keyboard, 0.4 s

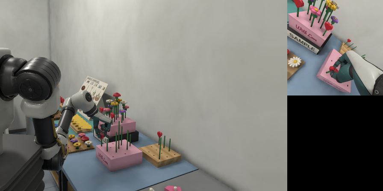R -183 465 1122, 0 100 0, 83 0 56, 1, tips 16 35 124, 16 58 126, 6 44 66, -10 41 59, -21 40 54. Base. Camera 587, 1 22 98, 100 -5 0

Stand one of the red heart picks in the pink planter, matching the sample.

> z13 thumb 0 -14 1 index -1 15 1 middle 0 0 2 ring 0 0 2
